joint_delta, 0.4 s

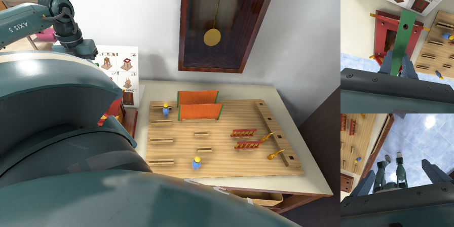R joints 126 44 -98 110 -60 97 -114, 382 -166 455, 0 0 -100, 0 -100 0, 110. L joints 90 123 -87 105 -89 92 32, 178 610 288, 1 0 -100, 76 -65 1, 23. Torso joints 465. Base. Head 49 49. Camera 81 59 630, 44 50 -75, 75 -66 0

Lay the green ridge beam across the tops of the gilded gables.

R504498503494504505498500 L503500488501496491500477 T495 B500500500
